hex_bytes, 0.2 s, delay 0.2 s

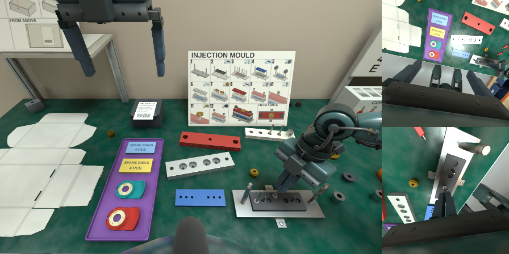R 240 435 240, -20 97 -12, 50 -1 -87, 5. L -111 133 289, 0 100 0, 100 0 0, 110. Base. Head 0 43. Camera 526, 0 68 73, 100 0 0

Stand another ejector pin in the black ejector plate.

7A37F8846800800800FFF800800800800800800000800800800800800
